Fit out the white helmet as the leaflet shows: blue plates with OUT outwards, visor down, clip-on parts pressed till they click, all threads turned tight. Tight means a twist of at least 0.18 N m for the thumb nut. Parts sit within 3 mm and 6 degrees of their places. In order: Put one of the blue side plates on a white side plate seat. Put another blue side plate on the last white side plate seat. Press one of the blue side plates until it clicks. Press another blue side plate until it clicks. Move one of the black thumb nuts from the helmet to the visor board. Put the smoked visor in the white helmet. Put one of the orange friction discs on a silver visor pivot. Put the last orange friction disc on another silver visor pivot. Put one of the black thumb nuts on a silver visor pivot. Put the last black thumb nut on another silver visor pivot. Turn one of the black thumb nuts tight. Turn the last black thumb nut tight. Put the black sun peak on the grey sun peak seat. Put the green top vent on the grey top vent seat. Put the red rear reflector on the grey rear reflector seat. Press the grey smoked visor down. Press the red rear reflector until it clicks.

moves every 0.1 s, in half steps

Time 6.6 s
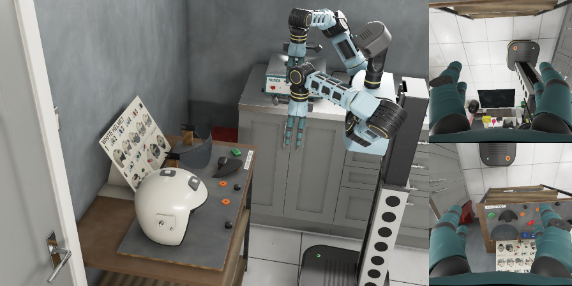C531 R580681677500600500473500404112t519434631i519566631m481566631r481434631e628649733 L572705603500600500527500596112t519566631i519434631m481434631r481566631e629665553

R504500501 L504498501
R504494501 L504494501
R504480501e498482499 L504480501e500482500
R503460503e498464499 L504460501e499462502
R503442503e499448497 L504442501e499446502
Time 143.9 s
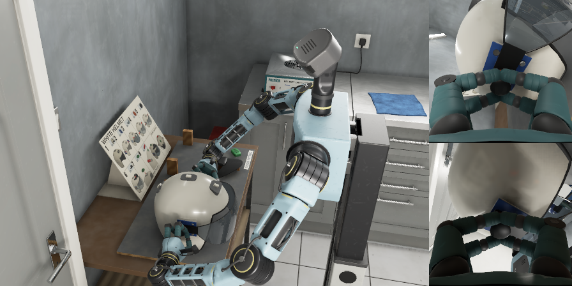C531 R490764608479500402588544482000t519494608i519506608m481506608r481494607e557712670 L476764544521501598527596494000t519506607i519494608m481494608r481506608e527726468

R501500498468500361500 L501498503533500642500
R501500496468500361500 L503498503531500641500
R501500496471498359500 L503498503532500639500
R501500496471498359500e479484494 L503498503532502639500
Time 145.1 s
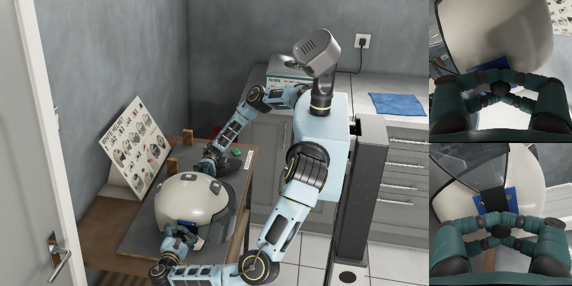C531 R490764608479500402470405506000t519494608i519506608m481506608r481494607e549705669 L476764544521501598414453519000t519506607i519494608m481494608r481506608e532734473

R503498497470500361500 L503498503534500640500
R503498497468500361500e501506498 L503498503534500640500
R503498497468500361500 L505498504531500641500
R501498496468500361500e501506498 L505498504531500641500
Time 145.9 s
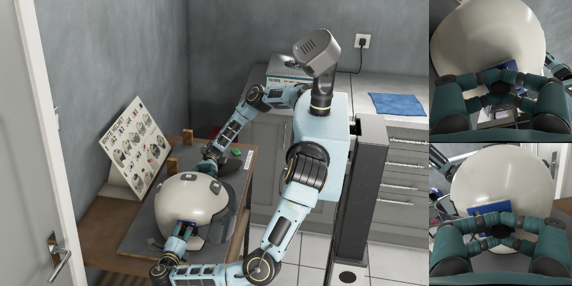C531 R490764608479500402406529520000t519494608i519506608m481506608r481494607e548704669 L476764544521501598545411491000t519506607i519494608m481494608r481506608e535737478

R501498496478500403500 L503500503524502598500
R501498496487500442500 L503500503513500558500
hold
hold
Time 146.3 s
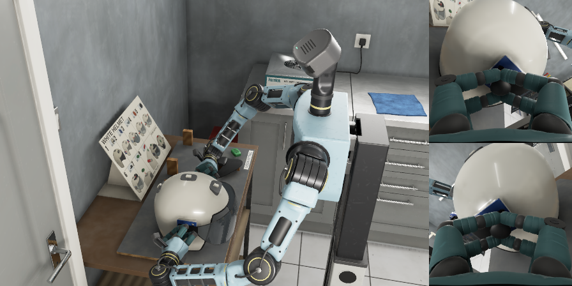C531 R490764608479500402422560517000t519494608i519506608m481506608r481494607e547703668 L476764544521501598571432485000t519506607i519494608m481495608r481506608e536738479

hold
hold
hold
Rt500504497i500494495m500494495r500505496 Lt500497497i500506495m500506495r500494495
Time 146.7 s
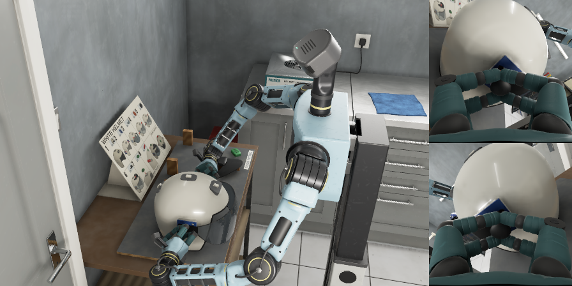C531 R490764608479500402422560517000t519494608i519506607m481506608r481494607e547703668 L476764544521501598572432485000t519506607i519494608m481495608r481506608e536738479

Rt500498500i500501499m500501499r500499499 Lt500502499i500500498m500499498r500501498
Rt500491501i500509501m500508501r500491501 Lt500509502i500492501m500491501r500508501
Rt500489502i500511502m500510502r500489502 L504498501t500511502i500490502m500489502r500510502
Rt500490502i500511502m500511502r500489503 Lt500510502i500489502m500489502r500510502
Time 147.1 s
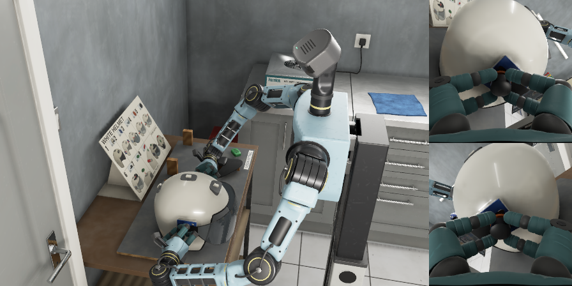C531 R490764608479500402422560516012t519485609i519514609m481513609r481486608e547703668 L476764544521501598572432485012t519515609i519487608m481487609r481513608e536738479

Lt500505501i500494501
Rt500499500i500502500m500503500r500498500 Lt500501500m500498500r500502500
hold
R504500501504500525500m500499500 L503500499496500477500
R504500501514500567500 L503498499485500435500i500501500
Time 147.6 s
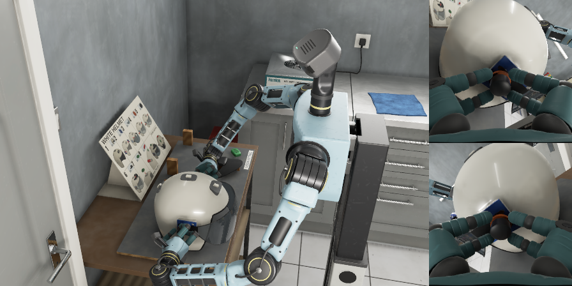C531 R490764608479500402421559517019t519483609i519517609m481518609r481483609e547703668 L476764544521501598570431485019t519518609i519482609m481483609r481517609e536738479

R503500503523500606500 L501498498476500396500
R503500503529500630500e512512502 L501498496471500370500
R503500503531500641500 L499498496468500361500e490490492
R501498503533500644500 L501498496467500358500
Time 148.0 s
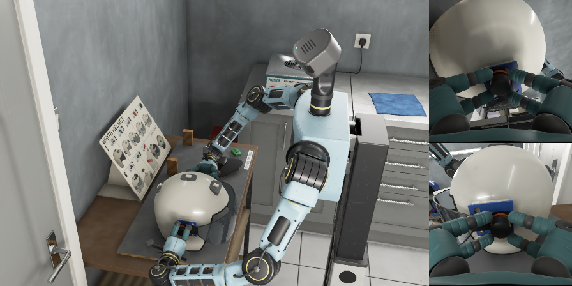C531 R490764608480500402402499520018t519483609i519517609m481517609r481483609e549705669 L476764544522500598516401497018t519518609i519483609m481483609r481517609e534737477

R502498501532500646500 L501498498466500355500
R502498501533500644500 L503498499466500355500
R504500501533500644500 L503498499466500355500
R502498501531500643500 L503500499467498358500
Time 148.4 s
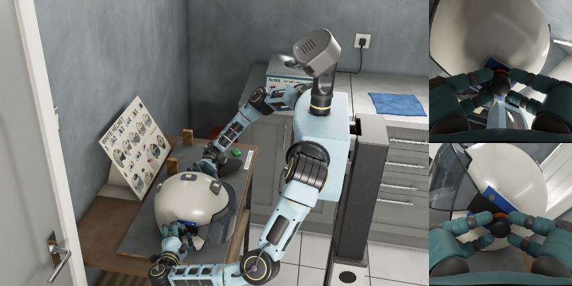C531 R490764608480500402433427514018t519483609i519517609m481517609r481483609e553708670 L476764544522500598441420513018t519518609i519483609m481483609r481517609e533735475

R502498501530500645500e513516498 L503500499467498358500
R502498501530500645500 L503500499467500358500
R502500501532502646500 L503498499467500356500
R502500501533502644500 L502498501467500356500
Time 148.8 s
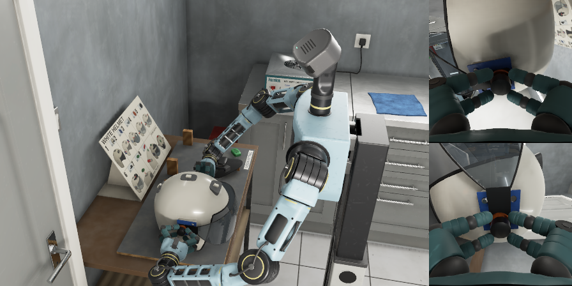C531 R490764608480499402506400499018t519483609i519517609m481517609r481483609e555710670 L476764544521500598403488521018t519518609i519483609m481483609r481517609e532733473

R503500499533502644500 L502498501466500355500
R503498499533500644500e511514498 L502498501465500357500
R503498499533500644500 L503498499467500358500
R502498501533500644500 L503500499467500356500
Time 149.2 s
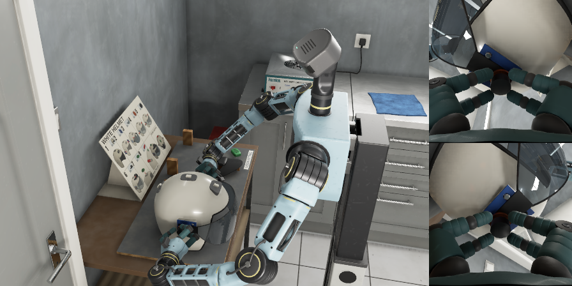C531 R490764608480500402575436485018t519483609i519517609m481517609r481483609e558713670 L476764544521501598424563516018t519517609i519483609m481483609r481517609e530730470

R503500499533500644500 L503500499467500356500
R503498499532500646500 L503498499467500356500
R503498499530500645500e510516495 L503498499467500356500
R502498501530500645500 L503498499467500358500
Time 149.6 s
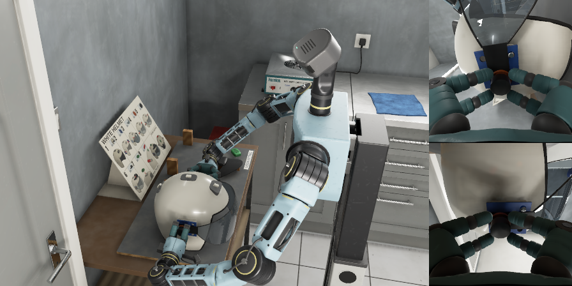C531 R490764608480500402597511480018t519483609i519517609m481517609r481483609e560716670 L476764544521500598492600502018t519517609i519483609m481483609r481517609e528728468

R502500501531500643500 L502500501467500358500
R502498501533502644500 L502500501467500358500
R503500499533502644500 L503500499466500355500
R503498499532502646500 L503498499466500355500
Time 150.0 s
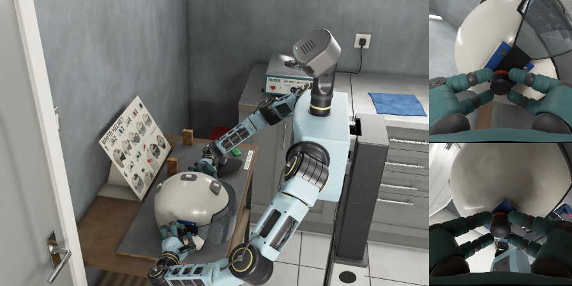C531 R490764608480500402559579488018t519483609i519517609m481517609r481483609e563719669 L476764544521500598565575485018t519517609i519483609m481483609r481517609e526725467

R503498499530500645500e508516490 L503498499467500356500
R503498499530500645500 L503498499467500356500
R502500501531500643500 L502500501474500380500
R502500501533500644500 L502500501481500423500
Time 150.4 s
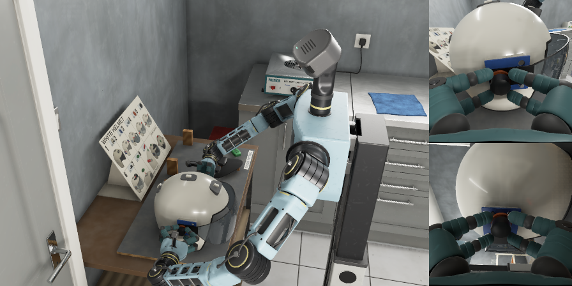C531 R490764608480500402484599503018t519483609i519517609m481517609r481483609e564721668 L476764544522500598598505478018t519517609i519483609m481483609r481517609e524722466

R502500501526500620500 L502498501490500462500
R503498499518500579500 L503498499
R503498499
hold
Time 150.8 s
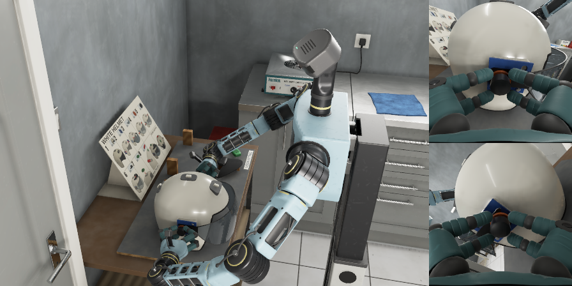C531 R490764608480500402437576513018t519483609i519517609m481517609r481483609e566723667 L476764544522500598597488479018t519517609i519483609m481483609r481517609e523722466

hold
hold
R502500501t500505500i500495500m500495500r500505500 Lt500495500i500505500m500505500r500495500
R504498501
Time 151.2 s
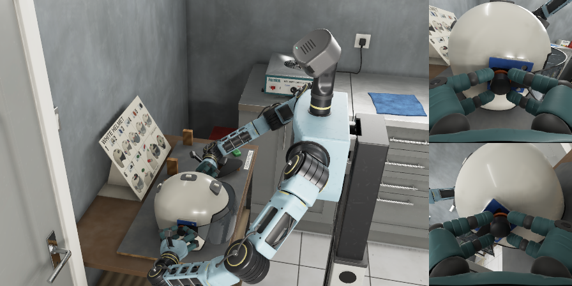C531 R490764608480500402436576513014t519485609i519515609m481515609r481485609e566723667 L476764544522500598597488479013t519515609i519485609m481485609r481515609e523722466

Rt500505500i500495500m500495500r500505500 Lt500495500i500505500m500505500r500495500
R504498501498500493500t500505500i500495500m500495500r500505500 L502498501501500509500t500495500i500505500m500505500r500495500
R502500501490500458500t500505500i500495500m500495500r500505500 L502498501509500544500t500495500i500505500m500505500r500495500
R502500501480500414500t500505500i500495500m500495500r500505500 L502498501520500586500t500495500i500505500m500505500r500495500
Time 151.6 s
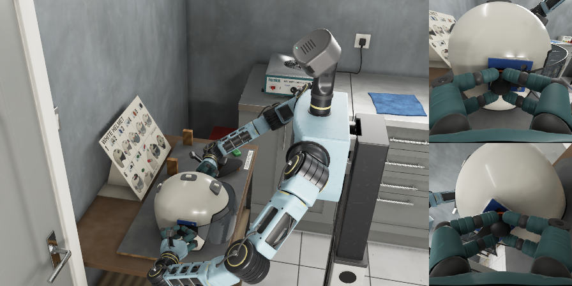C531 R490764609480500402444582511002t519491610i519510609m481509609r481491609e566723667 L476764544522501598598499478002t519509609i519491609m481491609r481510609e523722466

R502500501474500380500t500505500i500501500m500495500r500505500e483482506 L503498499528500621500t500495500i500499500m500505500r500501500
R502500501469500363500t500501499i500499499m500499499r500501499 L503498499531502637500t500499500i500501500m500501500r500499500
R502500501469500359500t500503497i500495497m500496496r500503497 L502498501533502642500t500498498i500505497m500504497r500495497
R503500499469500357500t500504495i500491494m500492493r500507494 L502498501533502642500t500496496i500510494m500507494r500490494
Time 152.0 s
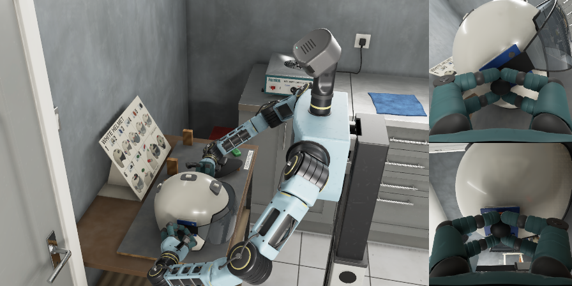C531 R490764609480499402514599496000t519493609i519508608m481508609r481493608e564721668 L476764544522501598572567483000t519507609i519493609m481493609r481508609e525724467

R503500499470498355500t500506495i500492494m500491493r500508494 L502498501535500643500t500494495i500511493m500509493r500489493
R502498501471498359500i500492494r500508494 L503498499532500639500
R504498501474500384500t500506496m500492494e483484505 L503498499528500617500m500508494
R504498501481500412500 L501498498519500588500e509516510
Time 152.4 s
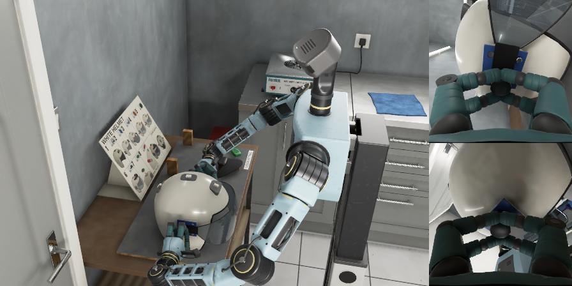C531 R490764608480500402576564484000t519494608i519506607m481506608r481494607e562718669 L476764544522501598509600497000t519506608i519495608m481494608r481506608e527726468

R503500503487500438500 L501498498515500563500
R503500503490500447500 L501498498512500554500
R501498503490500452500 L501498498512500549500
R501498503490500447500 L501498498512500554500
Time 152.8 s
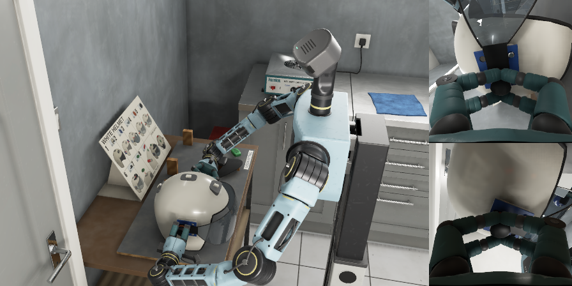C531 R490764608480500402591537481000t519494608i519506607m481506608r481494607e561717669 L476764544522500598479598504000t519506608i519495608m481494608r481506608e529728469

R502500501483500424500 L501498498517500576500
R502500501476500396500 L503498499524502604500
R502500501472500373500 L503498499530502628500
R502500501470500361500e480482501 L501498498533502638500
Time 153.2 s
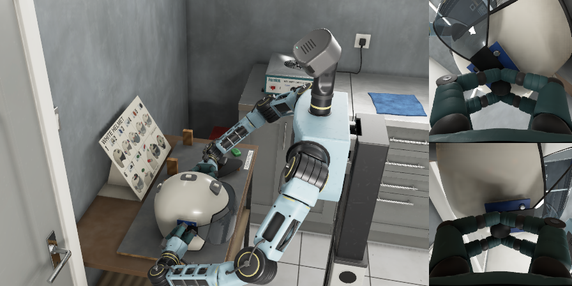C531 R490764608480499402596481480000t519494608i519506607m481506608r481494607e560715670 L476764544522501598431570515000t519506608i519495608m481494608r481506608e530730470

R504500501469498357500 L501498498533500642500
R504500501469498357500 L501498498533500642500
R504500501467498356500 L501498498533500644500
R504500501470500355500 L503498499534500645500
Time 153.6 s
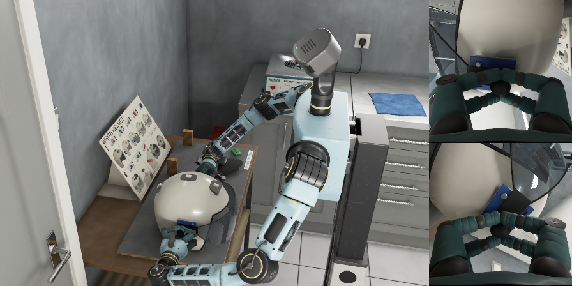C531 R490764608480499402553416490000t519494608i519506607m481506608r481495607e557712670 L476764544522501598402498522000t519506608i519495608m481494608r481506608e531732472

R502500501468500354500 L503498499534500645500
R502500501470500355500e479482499 L503498499534500645500
R504500501467498356500 L503498499533500644500
R504498501467498356500 L501498498533500644500
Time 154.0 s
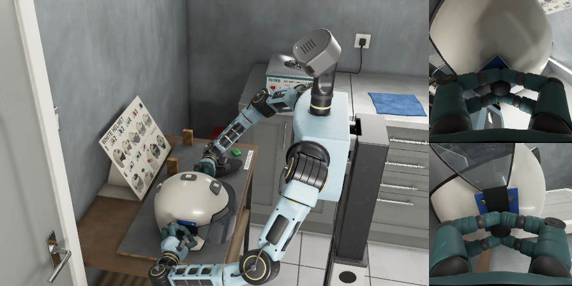C531 R490764608480500402477403505000t519494608i519506607m481506608r481495607e555710670 L476764544522501598434426515000t519506608i519495608m481494608r481506608e533735475

R502500501467500356500r500507495 L503498499533502644500
R502500501469500357500e479482494 L503498499534502645500
R502500501469500357500 L503498499534502645500
R502500501467498356500 L503498499534500645500
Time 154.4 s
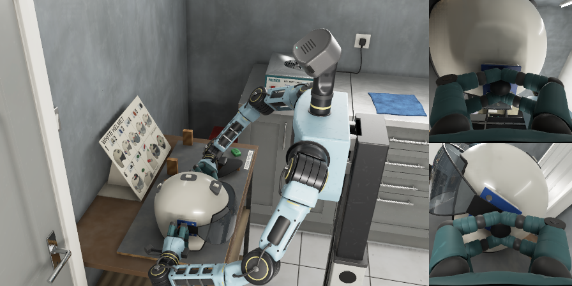C531 R490764608480500402415450518000t519494608i519506607m481506608r481495607e552707670 L476764544522501598507400499000t519506608i519494608m481494608r481506608e534736477

R502500501468498354500 L503498499534500645500
R502500501468500354500 L503498499533500638500m500508494
R502500501470500355500e477484492 L503498499523502600500
R502500501469500363500
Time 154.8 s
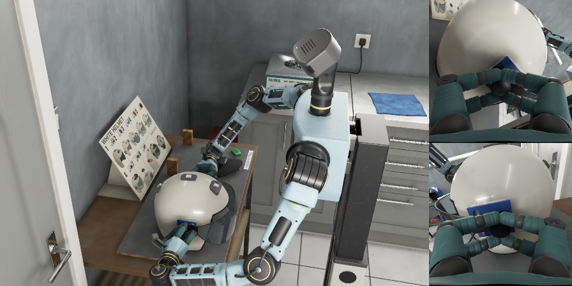C531 R490764608480500402406529519000t519494608i519506607m481506608r481495607e549705669 L476764544522501598568428485000t519506608i519495608m481494608r481506608e535738479

R504500501477500400500 L501498498504500523500
R504500501487500442500
Ri500493495
hold
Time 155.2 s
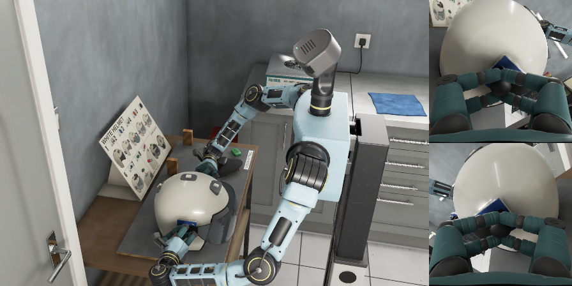C531 R490764608480500402421560516000t519494608i519506607m481506608r481495607e547703668 L476764544522501598572432485000t519506608i519495608m481494608r481506608e536738479

hold
hold
hold
hold
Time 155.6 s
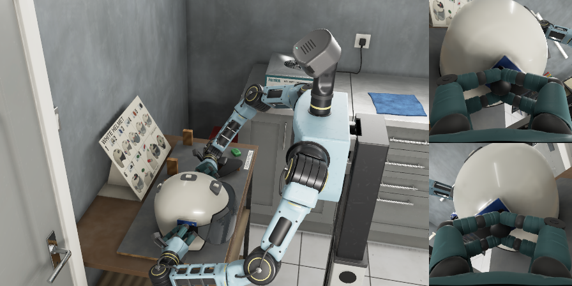C531 R490764608480500402422561516000t519494608i519505607m481506608r481495607e547703668 L476764544522501598572432485000t519506608i519495608m481494608r481506608e536738479

R502498501500500500500
hold
hold
Rm500492494
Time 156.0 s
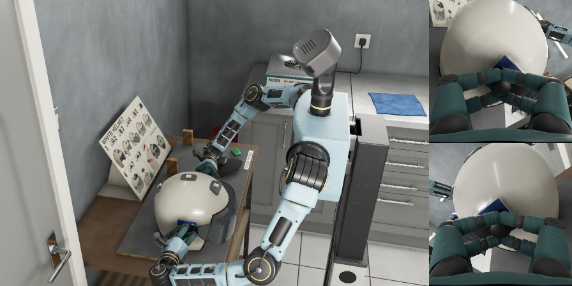C531 R490764608480500402422561516000t519494608i519505607m481506608r481495607e547703668 L476764544522501598572432485000t519506608i519495608m481494608r481506608e536738479

Rr500506495 Li500508494r500493494
Rt500500499i500499498m500498498r500501498 Lt500500498i500502497m500502497r500498497
Rt500493500i500507500m500506500r500493500 Lt500507500i500493500m500494500r500506500
Rt500489501i500512502m500511501r500488502 Lt500511501i500488501m500489501r500511501
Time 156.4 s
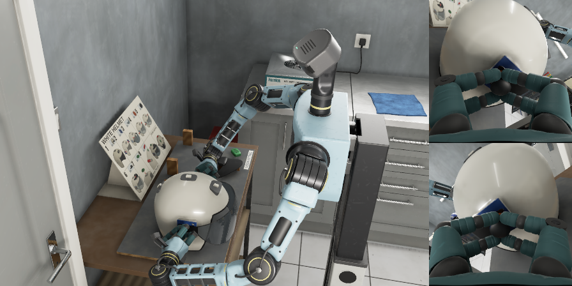C531 R490764608480500402423561516002t519490608i519508607m481509608r481491608e547703668 L476764544522501598572432485002t519510608i519492608m481491608r481509608e536738479

R503498499t500490501i500511502m500511501r500489502 Lt500510501i500489501m500489501r500511501
Ri500508502m500508501r500491502 L502498501i500492501m500491501r500509501
Rt500498500i500503500m500503500r500497500 Lt500502500i500497500m500497500r500504500
Lr500501500
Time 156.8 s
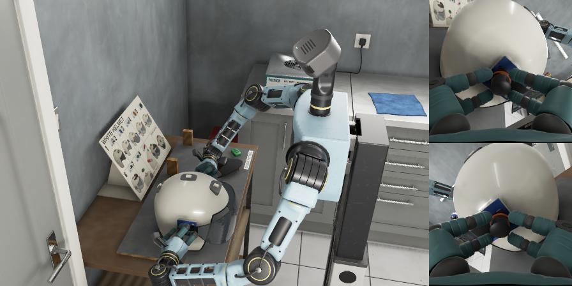C531 R490764608480500402422561516019t519482609i519518609m481518609r481482609e547703668 L476764544522501598572432485019t519518609i519482609m481482609r481518609e535738479

R503500499503500514500t500501500m500499500r500501500 L502500501498500487500t500499500i500501500m500501500r500499500
R504500499510500555500r500501500 L503500499489500449500
R504500501520500597500 L503498499479500407500
R504498501526500627500 L503498499471500376500
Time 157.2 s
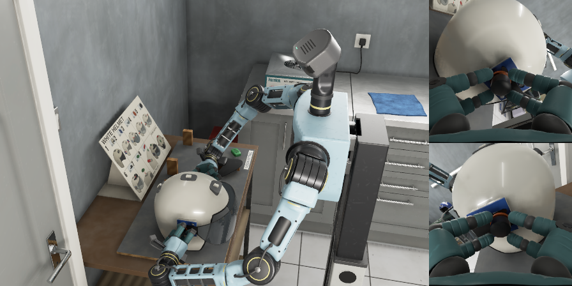C531 R490764608480499402408533519018t519483609i519517609m481517609r481483609e548704668 L476764544522501598549413490017t519517609i519483609m481483609r481517609e535738479

R502498501530500639500 L503498499467500362500
R502498501531500643500e514514503 L503500499467500358500
R502500501533500644500 L502498501466498355500
R502498501533500644500 L502498501466498355500
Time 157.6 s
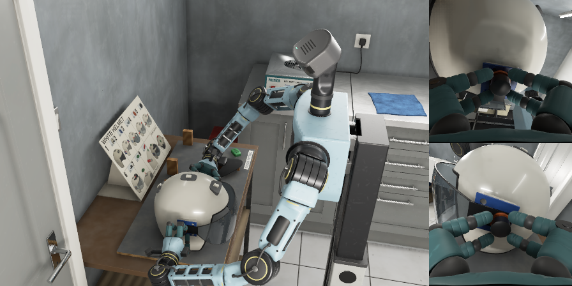C531 R490764608480500402412456518018t519483609i519517609m481517609r481483609e551707669 L476764544522501598473404507017t519517609i519483609m481483609r481517609e534736476

R503498499533500644500 L502498501465500357500
R503498499530500645500 L503500499465500357500
R503500499530500645500e513516498 L503500499467500358500
R502500501530500645500 L503498499467498356500
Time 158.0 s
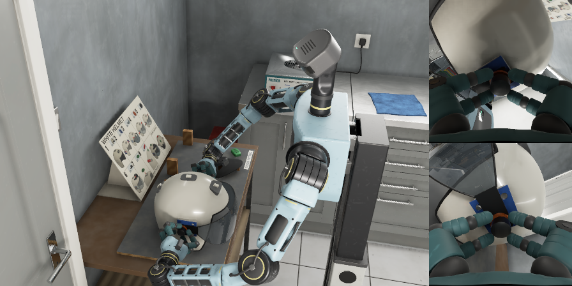C531 R490764608480500402462408508018t519483609i519517609m481517609r481483609e554709670 L476764544522501598419445519017t519517609i519483609m481483609r481517609e532734474

R502498501530502645500 L503498499467498356500
R502498501533502644500 L503498499466498355500
R503498499533502644500 L503498499465500357500
R503498499533500644500 L503498499465500357500
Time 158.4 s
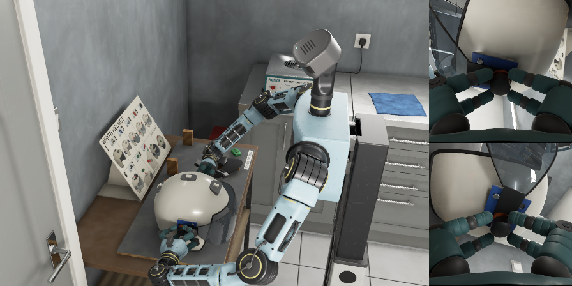C531 R490764608480500402548413490018t519483609i519517609m481517609r481483609e557712670 L476764544522501598407532520017t519517609i519483609m481483609r481517609e531732471

R503498499532500646500e510516495 L503498499467500358500
R502500501530500645500 L503500499467500356500
R502500501530500645500 L501500498467500356500
R502500501531500643500 L502500501467500356500
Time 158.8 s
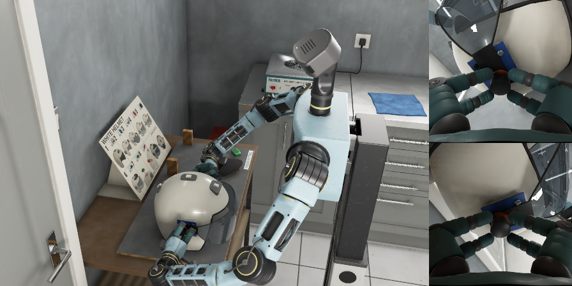C531 R490764608480499402592465482018t519483609i519517609m481517609r481483609e559715670 L476764544522500598450586511017t519517609i519483609m481483609r481517609e529729469

R503498499533502644500 L502498501465500357500
R503498499533502644500e513514498 L502498501465500357500
R503498499532502646500 L503498499465500357500
R502500501530500645500 L503498499465498357500
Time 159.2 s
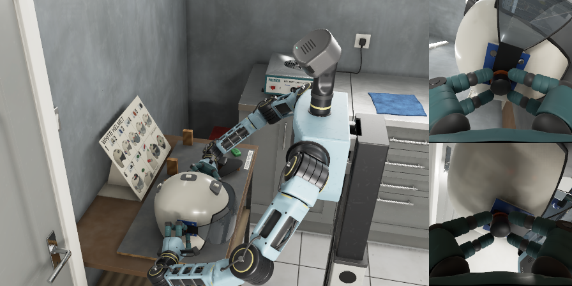C531 R490764608480500402583553483018t519483609i519517609m481517609r481483609e561717669 L476764544522501598535593491017t519517609i519483609m481483609r481517609e527726468

R502498501530500645500 L503498499467498358500
R503500499531500643500 L502500501467498356500
R503498499531502643500e509516493 L503500499467498356500
R503498499530502645500 L503500499467500356500
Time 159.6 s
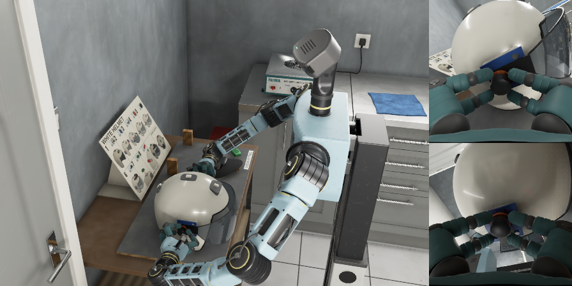C531 R490764608480500402530595494018t519483609i519517609m481517609r481483609e564720668 L476764544522501598586548481017t519517609i519483609m481483609r481517609e525723466

R502498501530500645500 L503498499469500369500
R502500501532500646500 L503498499478500409500
R502500501528500632500
R503500499519500592500
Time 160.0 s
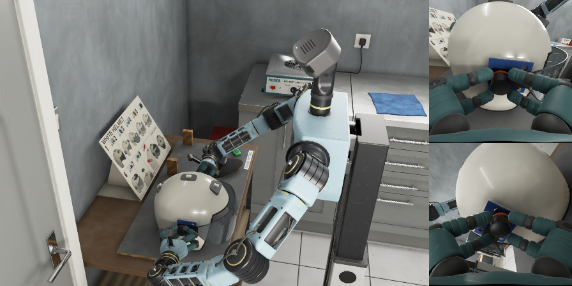C531 R490764609480500402447584511018t519483609i519517609m481517609r481483609e565723667 L476764544522501598597489478017t519517609i519483609m481483609r481517609e523721466

hold
hold
L502500501500500500500
hold
Rt500502500i500498500m500498500r500502500 Lt500498500i500503500m500502500r500498500
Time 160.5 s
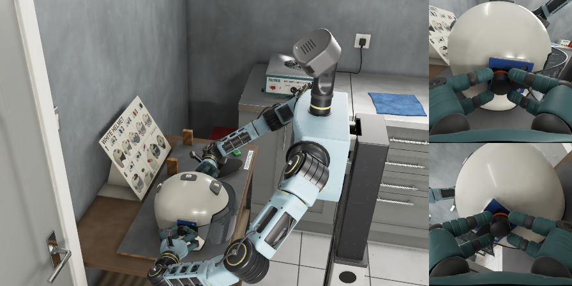C531 R490764608480499402436575512018t519483609i519517609m481517609r481483609e566724666 L476764544522501598597488478017t519517609i519483609m481483609r481517609e523721466

R502498501500502500500t500505500i500495500m500495500r500505500 Lt500495500i500505500m500505500r500495500
R504498501502502501500t500505500r500505500 Li500505500m500505500r500495500
Rt500505500i500495500m500495500r500505500 Lt500495500i500505500m500505500r500495500
R504498501501500498500t500505500i500495500m500495500r500505500 Lt500495500i500505500m500505500r500495500
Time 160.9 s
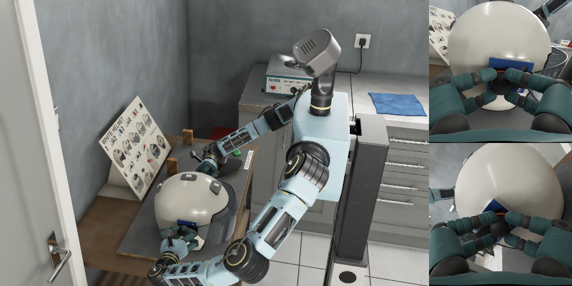C531 R490764609480500402436575514008t519488609i519513609m481512609r481488609e566724667 L476764544522501598597488478007t519512609i519488609m481488609r481513609e523721466

R503498499493500468500t500505500i500495500m500495500r500505500 L501498498508500531500t500495500i500505500m500505500r500495500
R503498499484500426500t500505500i500495500m500495500r500505500e486486508 L501498498517500575500t500497500i500505500m500505500r500495500
R501500498475500387500t500505500i500501500m500495500r500501500 L502498501527500612500t500501500i500505500m500501500r500495500
R503500499470500366500t500501498i500498498m500498498r500502498 L502498501532500633500t500499499i500501499m500501499r500498499
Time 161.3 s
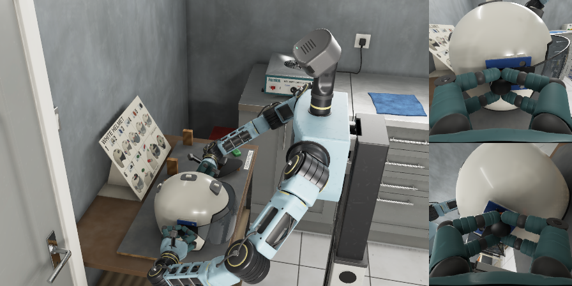C531 R490764609480500402461592508000t519493610i519509609m481508610r481492609e565722667 L476764544522501598596519479000t519509609i519493610m481492610r481508610e524722466

R503500499469500359500t500503496i500495496m500495495r500505496 L502500501534502640500t500496497i500504495m500504496r500495495
R503500499469500357500t500504495i500491494m500492493r500509493 L502500501533502644500t500494496i500507493m500508494r500493493
R502500501469500357500i500492494 L502498501533500644500t500494495i500509492m500509493r500491492
R502500501469500357500t500506496i500492495m500492494r500508494e485480507 L501498498534500645500
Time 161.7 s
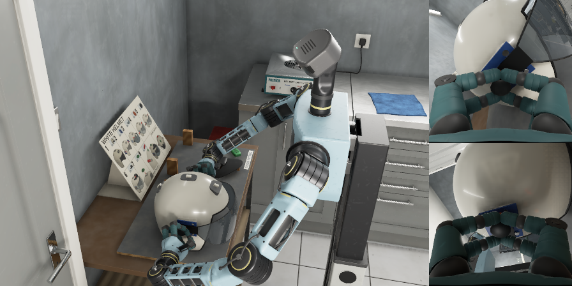C531 R490764608480500402537593492000t519493608i519506607m481506608r481494608e563720668 L476764544522501598554583487000t519506608i519494608m481494607r481507608e526725467

R502498501470502355500 L501498498534500645500t500495497i500508494m500507495r500492494
R502498501470500355500 L501500498534500645500
R504498501468500354500 L501500498533500644500
R502500501467500356500 L501500498533500644500
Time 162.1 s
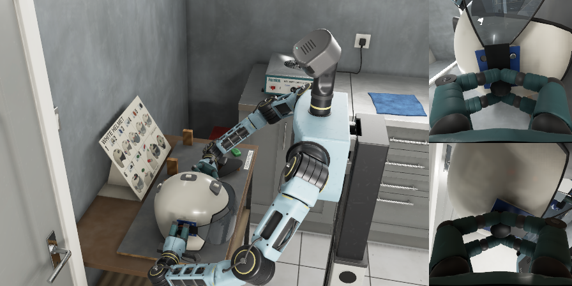C531 R490764608480500402591537481000t519494608i519506607m481506608r481494608e561717670 L476764544522500598479598504000t519506608i519494608m481495607r481507608e528728468

R502500501467502356500e482480502 L503500499533502644500i500508494
R502498501469500357500 L503498497534502645500m500507495e514520520
R502498501470500355500 L503498497534502645500
R502498501468500354500 L503498499535500643500
